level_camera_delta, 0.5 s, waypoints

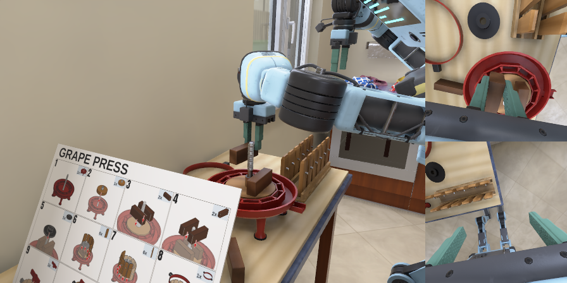R 434 89 1084, 0 100 0, 57 0 82, 110. L 113 282 834, 0 100 0, 72 0 -69, 25. Base. Camera 1264, 0 31 95, 100 1 0

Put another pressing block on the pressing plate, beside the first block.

R500500499500500500500 L480518464500481500475 B500500500
